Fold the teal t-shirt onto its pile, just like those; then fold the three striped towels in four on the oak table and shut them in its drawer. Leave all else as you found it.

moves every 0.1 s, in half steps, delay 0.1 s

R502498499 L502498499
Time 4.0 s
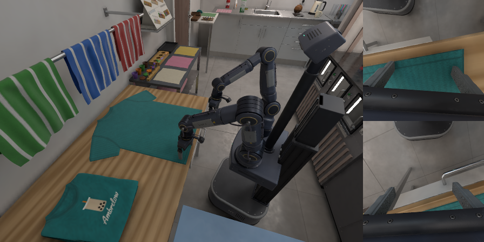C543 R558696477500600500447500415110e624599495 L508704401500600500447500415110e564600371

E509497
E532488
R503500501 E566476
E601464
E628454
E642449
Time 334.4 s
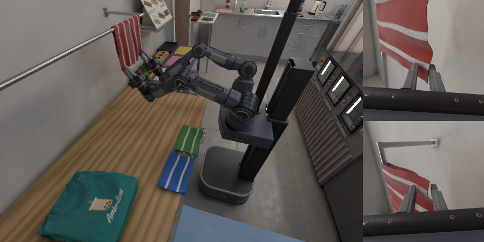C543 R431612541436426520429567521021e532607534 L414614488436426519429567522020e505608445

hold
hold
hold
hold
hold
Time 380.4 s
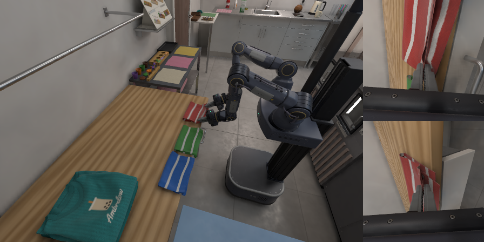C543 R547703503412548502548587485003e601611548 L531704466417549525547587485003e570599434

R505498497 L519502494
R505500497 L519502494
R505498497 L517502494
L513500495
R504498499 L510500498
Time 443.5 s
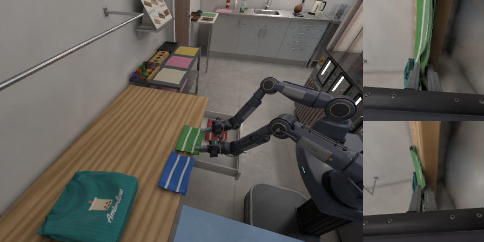C543 R534705440403513477514599495004e634634469 L522705406401514507513599496013e613629380

R509496496499500496500e506496507 L511494493e503488505
R509496494 L509494494499498496500
R509496494499500496500 L509496496
hold
hold
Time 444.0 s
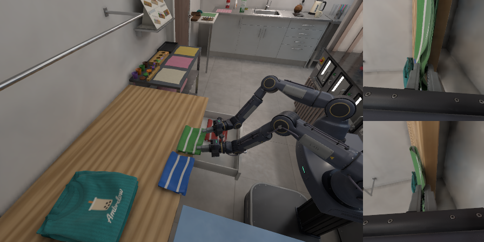C543 R536705440404515477517598495004e635633470 L524704405402517506516598495013e614626381

hold
R507496496 L507496496501500498500
R513494495500500498500 L513494495499500496500
R519490495499500494500 L519490494499500496500
R521490495499500494500 L521492493499500494500
R523490493499500494500 L523490493499500494500
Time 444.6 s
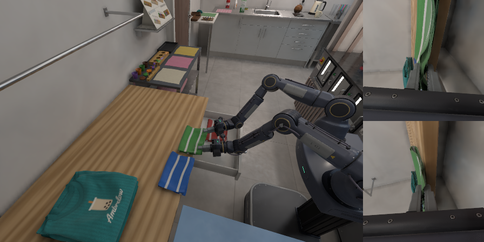C543 R538704439404517477518598494004e636630471 L526704405402519506518598494013e615623381

R525490492498500492500 L525488492498500492500
R527486492498500492500 L527488492498500492500
R529484493498500492500 L529486491498500492500
R531486493496500491500 L531486493498500492500
R533484492496500491500 L533482492498500490500
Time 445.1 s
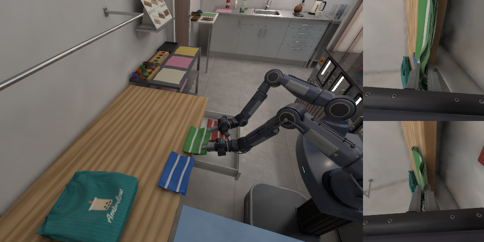C543 R544701438405522477524597493004e639623473 L533701403403525506525597492013e617615381

R533482492498500490500 L533484490496500491500
R535482492498500490500 L535482492496500491500
R539480491497498488500 L539480491498498490500e520458499
R543478492495498489500 L543476492497498488500
R543474492495500489500 L543476492495500489500
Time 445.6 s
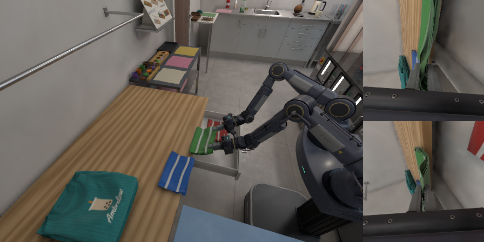C543 R553697437408530476533594490004e643614475 L542697402406534506533594490013e620604381

R539476493495500489500 L539478493495500489500
R531478493497500488500 L531480493497500488500
R519482495497500488500 L520482497497500488500
R497488505497500488500e510482500 L497488505497500488500
R476492514496500491500 L474492512496498491500
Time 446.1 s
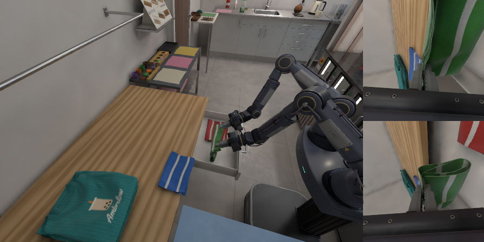C543 R562692436411538475542590487004e647603475 L550692401410543505543590487005e624593379

R465496518499500494500 L465498516
R464498514499500496500 L466500514500500498500
R468500512 L468502512
R470502511 L467502510
R469504509 L469504509
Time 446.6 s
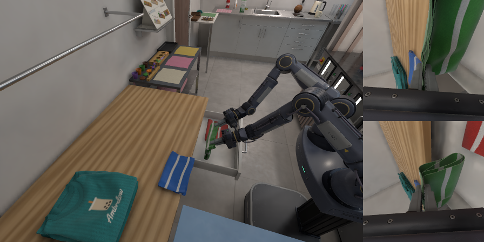C543 R554691440413542474547587485004e647604476 L542692405412547503547587486005e620594377

R471506507 L471506509500500498500
R475506506500500498500 L475506508
R477508505 L477506505
R477508505 L478508503
R478508503 L478508503
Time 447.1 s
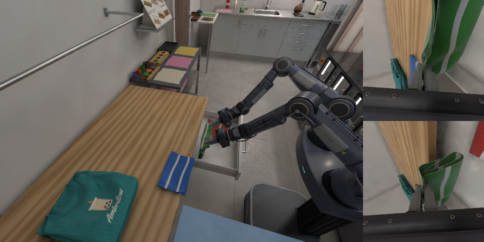C543 R547693442413543474547587485004e645608475 L535693407412548503547587485005e617599376

R482508502 L482508502
R486506501 L486506501
L492502500500502498500
hold
hold
